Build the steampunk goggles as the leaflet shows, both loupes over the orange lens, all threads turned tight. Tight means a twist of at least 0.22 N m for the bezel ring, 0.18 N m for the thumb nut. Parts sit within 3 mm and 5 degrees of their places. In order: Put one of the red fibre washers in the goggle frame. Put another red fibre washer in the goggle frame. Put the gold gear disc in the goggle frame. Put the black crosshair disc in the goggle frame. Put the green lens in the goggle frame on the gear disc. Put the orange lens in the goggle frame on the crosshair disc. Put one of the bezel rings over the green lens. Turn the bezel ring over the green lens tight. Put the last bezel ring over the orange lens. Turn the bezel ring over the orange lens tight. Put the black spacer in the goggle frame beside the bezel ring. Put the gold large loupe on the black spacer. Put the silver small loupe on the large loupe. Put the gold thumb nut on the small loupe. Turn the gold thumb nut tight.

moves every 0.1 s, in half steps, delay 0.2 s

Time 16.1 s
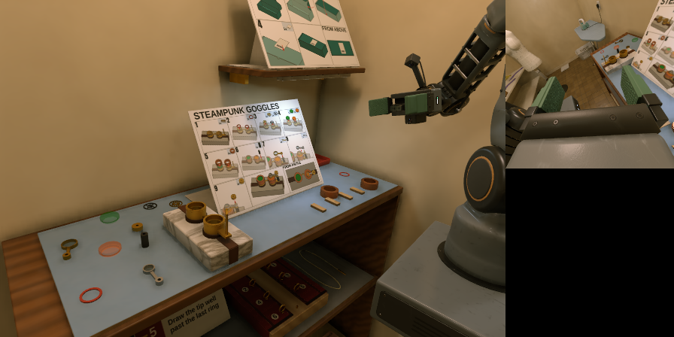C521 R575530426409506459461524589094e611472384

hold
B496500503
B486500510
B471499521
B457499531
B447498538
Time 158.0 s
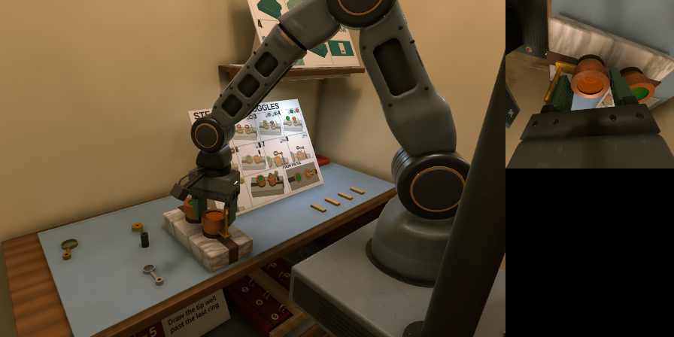C521 R482590401502600500408502539061e538480383

R498500501500406500500
R498500501500382500500
R497500499500378500500
R497500499500376500500
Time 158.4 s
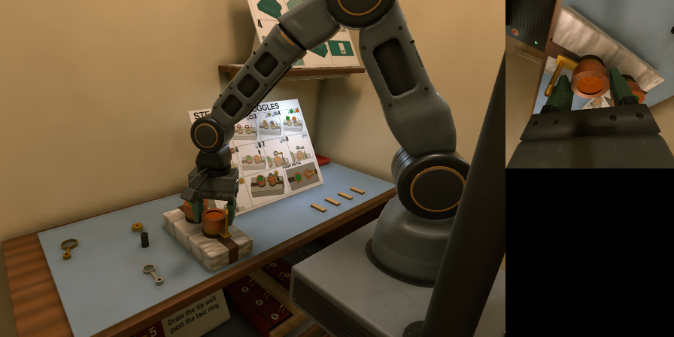C521 R481590401502600500400502495061e538480383

R497500499499376498500
R499500498499378498500
R499500498500378500500
R499500498500380500500
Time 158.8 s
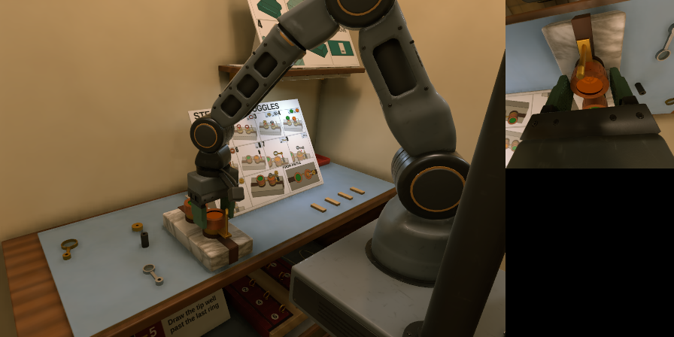C521 R481590401502600500441501419061e537481384

R499498498500390500500
R499500498500430500500
R502500499500472500500
hold
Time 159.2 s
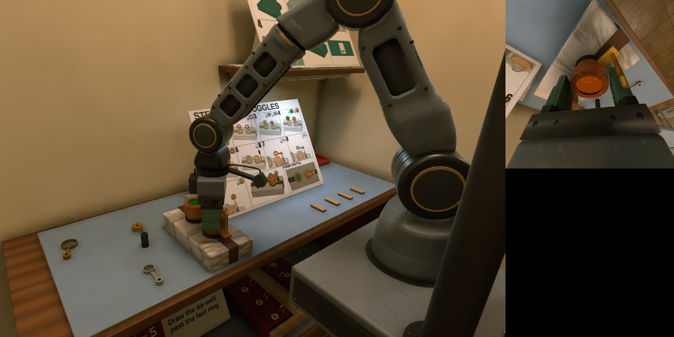C521 R481590401501600500518500402061e537481383

hold
R501500502500502500481
hold
hold
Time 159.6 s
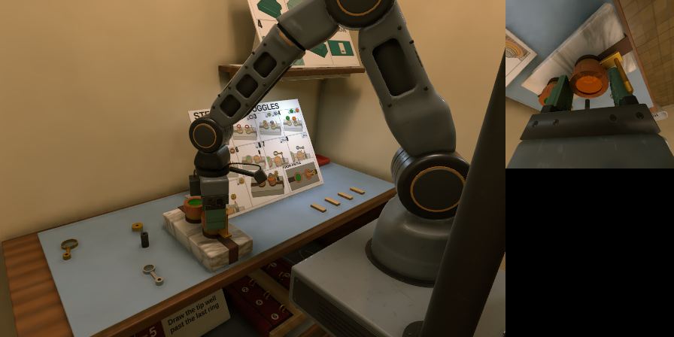C521 R481590401501600500523500403061e537481383

hold
hold
hold
R500500500500508500500
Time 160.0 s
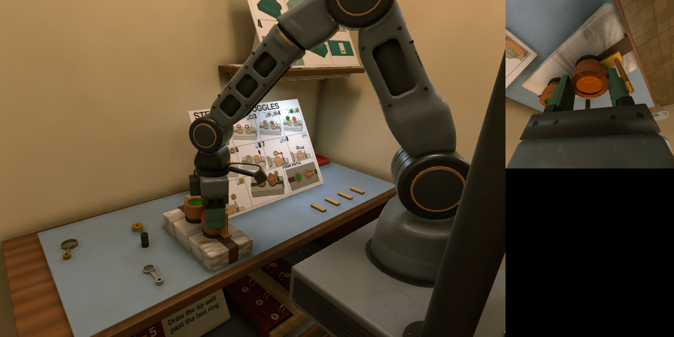C521 R481590401501600500523500403054e537481383

R500500500500548500500
R501500502500594500500
R501500502500618500500
R501500502500622500500
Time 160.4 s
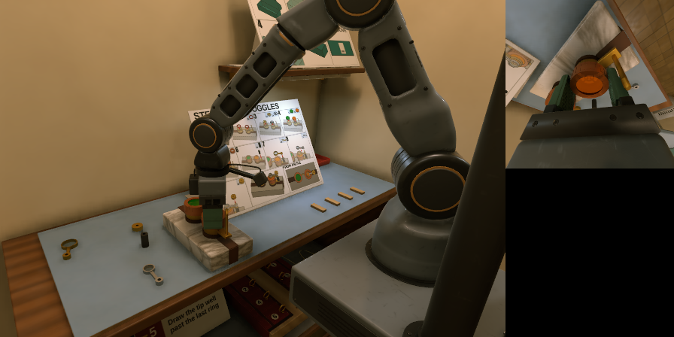C521 R481590401501600500489500401054e537481383

R503500501500624500500
R503500501500624500500
R503500501500624500500
R503500501500622500500
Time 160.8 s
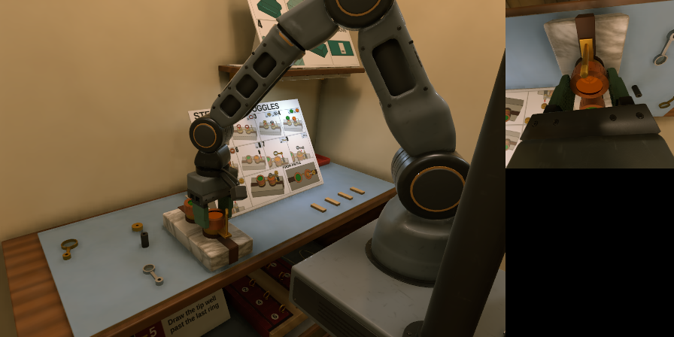C521 R481590401502600500416501446054e537481384

R503500501500620500500
R503500501500612500500
R502500499500570500500
R502500499500528500500
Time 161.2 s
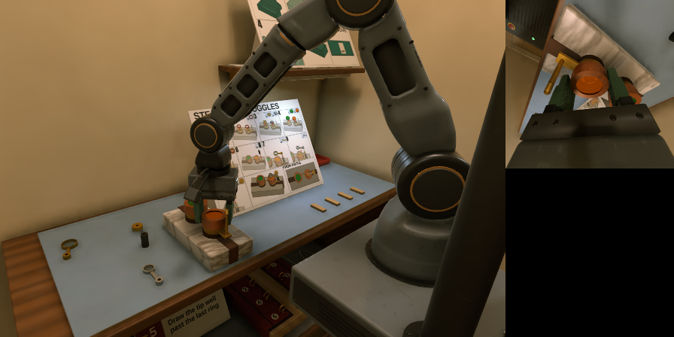C521 R481590401502600500404502528054e537481384

hold
hold
R500500500500498500510
R500500500500498500506
hold
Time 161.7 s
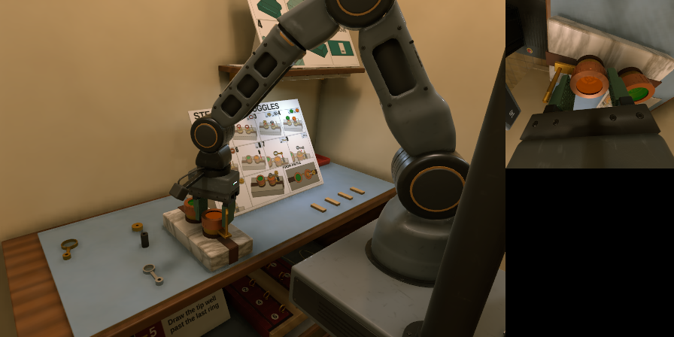C521 R481590401502600499408502540054e537481384

hold
hold
hold
R500500500500492500500
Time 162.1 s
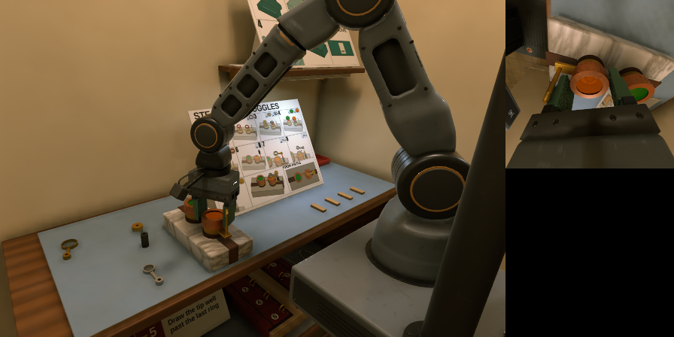C521 R481590401502600500408502539064e537481384

R500500500500452500500
R498498501500406500500
R498498501500382500500
R497500499500378500500
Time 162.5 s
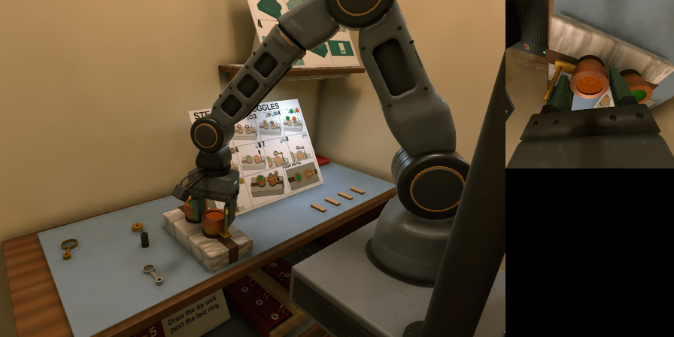C521 R481590401502600500401502517060e537481384

R497500499500376500500
R497500499500376500500
R499500498500376500500
R501500497500378500500
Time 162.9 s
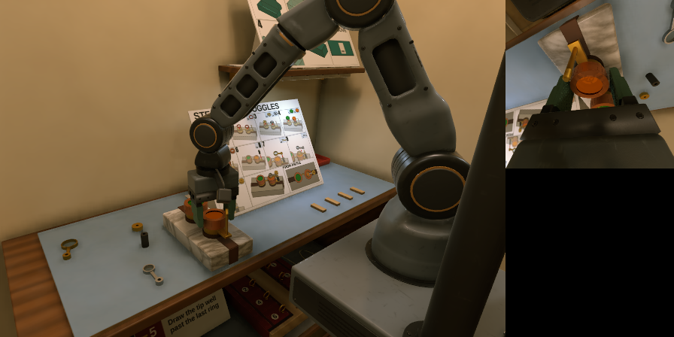C521 R481590401502600500424501435060e537481384

R501500497500380500500
R499500498500390500500
R499500498500430500500
hold
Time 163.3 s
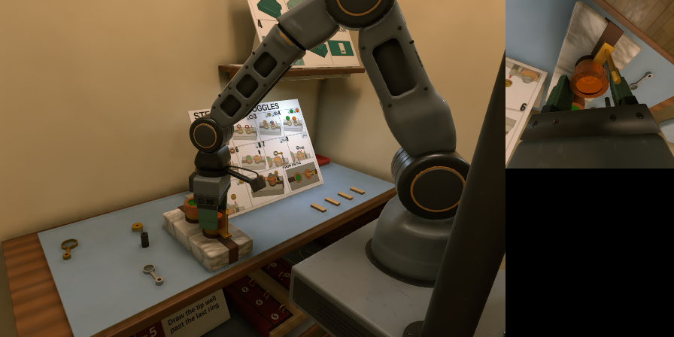C521 R481590401501600500502500400060e537481383

hold
hold
R500500500500500500482
hold
hold
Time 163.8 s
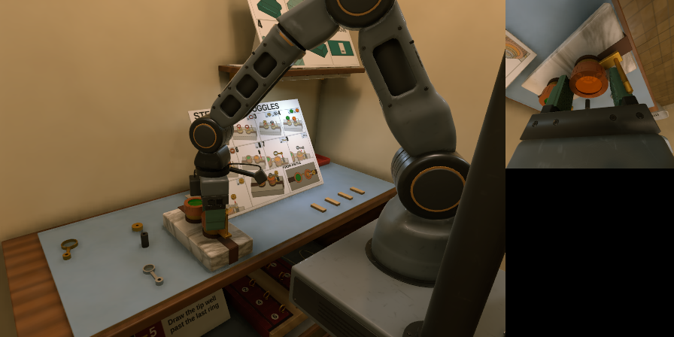C521 R481590401501600500522499403060e537481383

hold
hold
hold
R502500499500528500500
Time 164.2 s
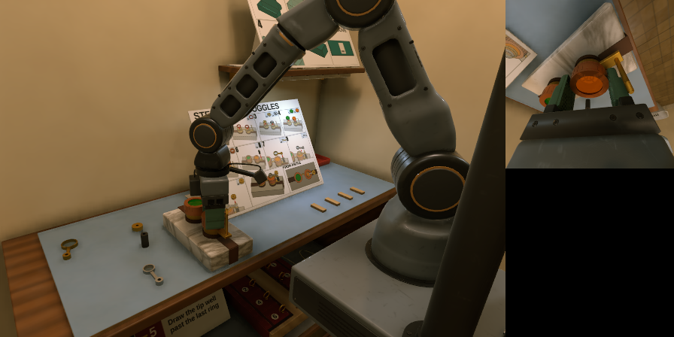C521 R481590401501600500522500403054e537481383

R501500502500574500500
R501500502500610500500
R503500501500622500500
R503500501500624500500
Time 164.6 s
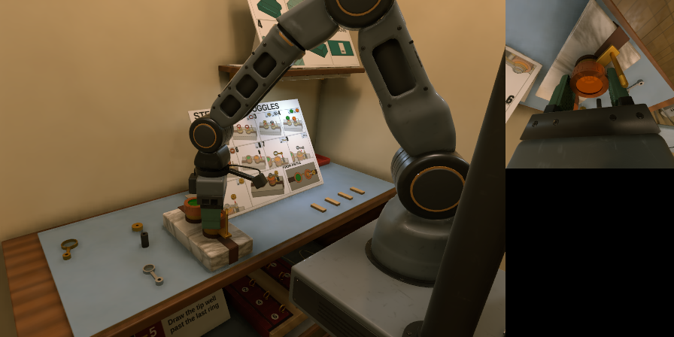C521 R481590401501600500478500403054e537481383

R503500501500622500500
R503500501500622500500
R503500501500624500500
R504500498500622500500
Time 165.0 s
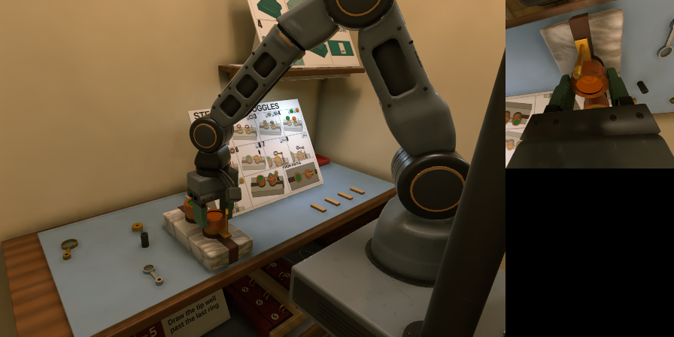C521 R481590402502600500406501466054e537481384

R504500498500618500500
R502500499500592500500
R502500499500548500500
hold
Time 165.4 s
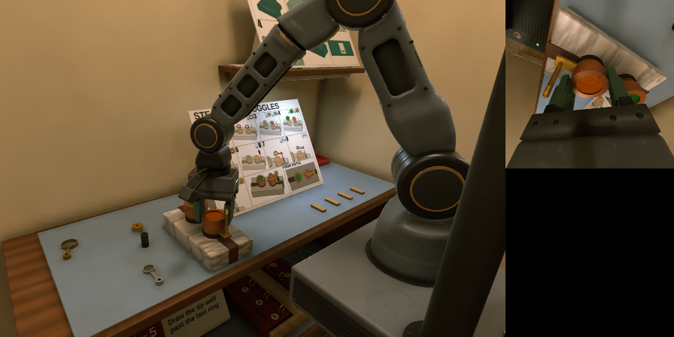C521 R481590402502600500407502538054e537481384

hold
R500500500500500500510
R500500500500500500507
hold
hold
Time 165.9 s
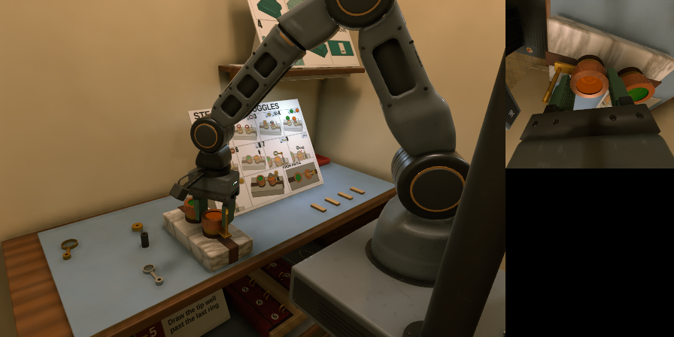C521 R481590402502600500408502540054e537481384

R500500500500490500500
R500500500500450500500
R498500501500406500500
R497500499500382500500
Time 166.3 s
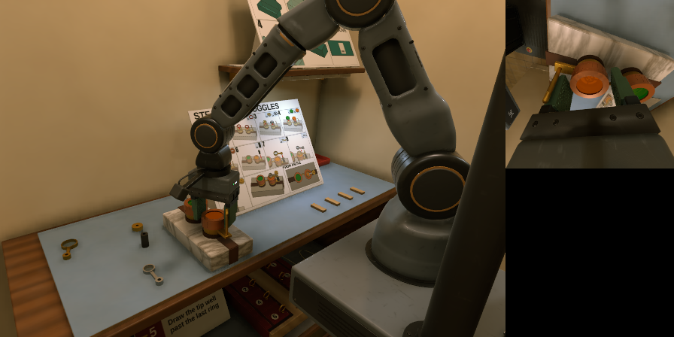C521 R482590401502600500406502534064e537481384

R497500499500378500500
R499500498500378500500
R499498498500376500500
R499498498500376500500
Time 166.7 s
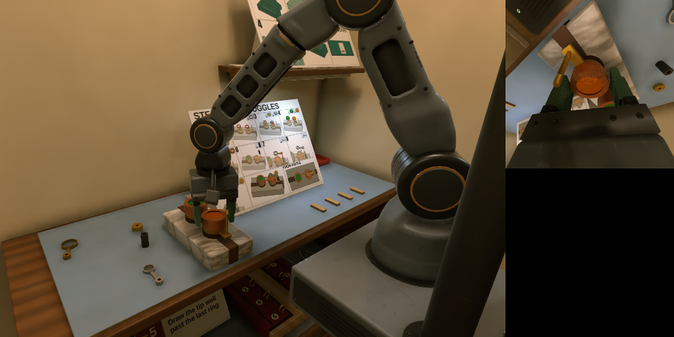C521 R481590401501600500412501453061e537481384

R499500498499378498500
R499500498499380498500
R499500498500390500500
R500500500500430500500
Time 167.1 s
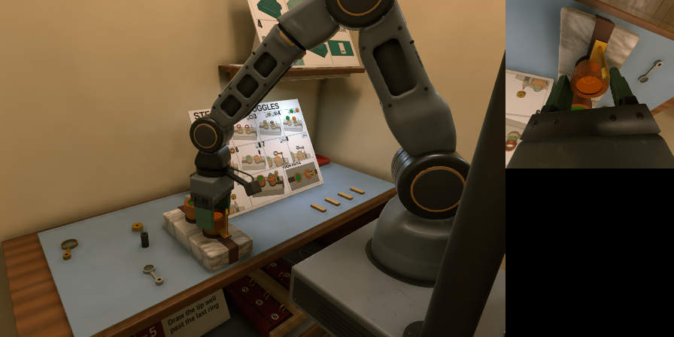C521 R481590401502600500481500402061e537481383

R500500500500474500500
R500500500500496500500
hold
R500500500500500500481
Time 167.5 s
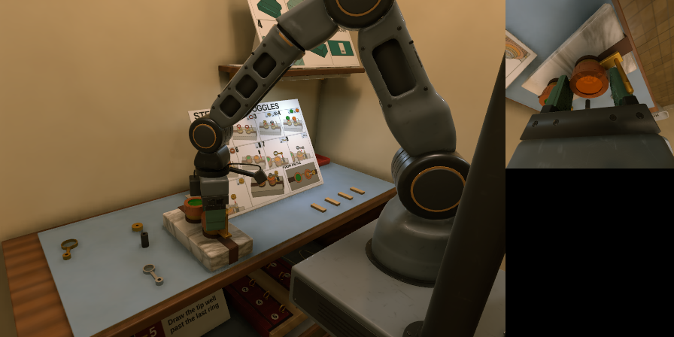C521 R481590401502600500523499403061e537481383

hold
hold
hold
R502500499
hold
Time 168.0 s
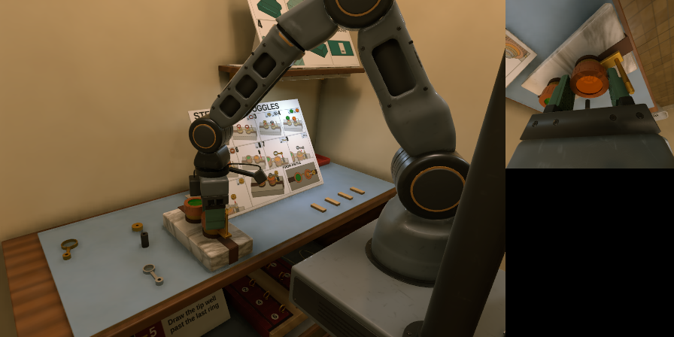C521 R481590401502600500523499403054e537481383

R502500499500508500500
R502500499500550500500
R501500502500596500500
R501500502500618500500
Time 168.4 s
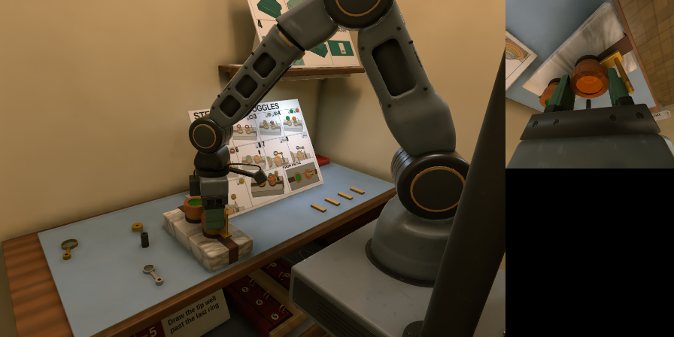C521 R481590401502600500509500400054e537481383

R503500501500624500500
R503500501500624500500
R503500501500624500500
R503500501500622500500
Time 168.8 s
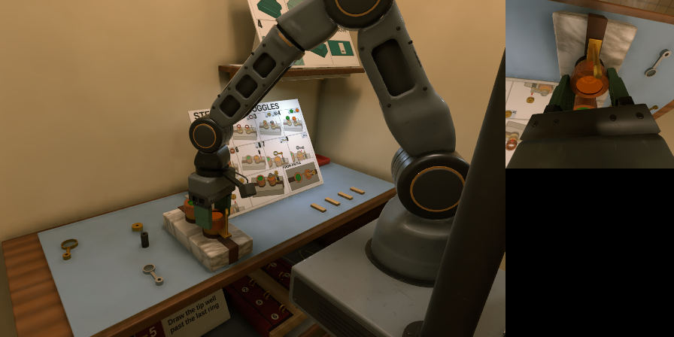C521 R481590401502600500430501429054e537481384

R503500501500622500500
R504500500500620500500
R502500499500610500500
R502500499500570500500
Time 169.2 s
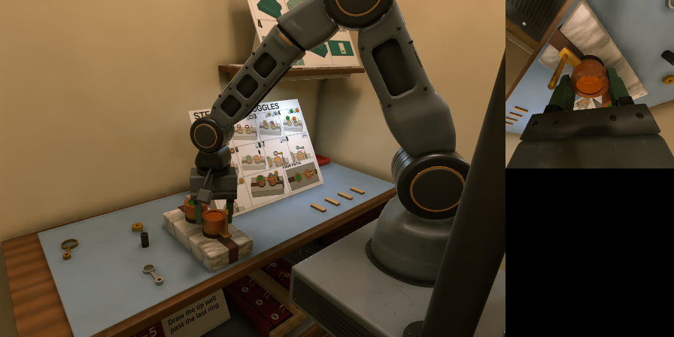C521 R481590402502600499400502509054e537481384

hold
R500500500500504500500
hold
R500500500500500500510
